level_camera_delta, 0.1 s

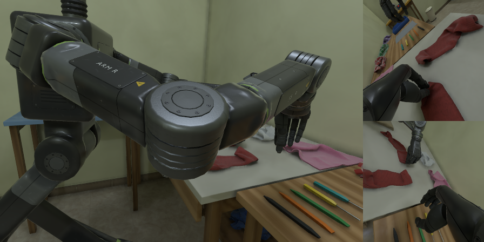R 273 198 520, 0 100 0, 42 0 91, 37, tips 15 21 124, 21 73 125, 4 73 125, -12 73 122, -28 75 109. L 247 314 847, 0 100 1, -31 -1 95, 0, tips 16 -40 125, 22 -53 126, 8 -50 127, -13 -47 121, -27 -48 109. Base. Camera 1139, 1 26 96, 100 -4 0

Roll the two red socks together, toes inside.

R500500500500500500501t500500500i500500500m500499500r500499500l500500500 L498481505497500500500t503465482i497522490m497511494r500500500l500500500 B500500500
